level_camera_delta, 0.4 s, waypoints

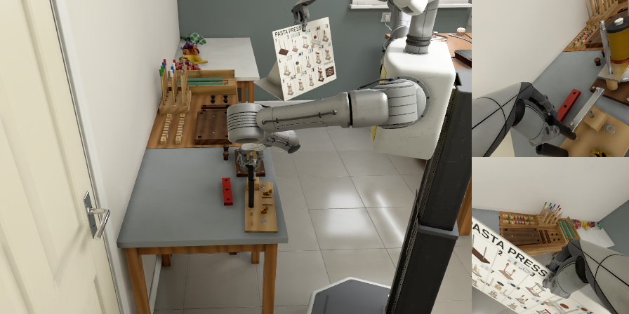R 299 446 1884, 16 97 -16, -69 23 69, 0, tips 17 44 134, 26 55 135, 7 56 135, -11 46 60. L 55 849 1349, 0 100 0, 95 0 -32, 14, tips 16 -35 134, 26 -65 136, 7 -66 135, -11 -44 64. Base. Camera 1007, 0 51 86, 100 0 0

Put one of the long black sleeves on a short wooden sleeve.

R500499500500499500500t499546470i491468479m497479486r500500500 L480412500500500500486t502483495i498510497m500507497r500498496 B500500500
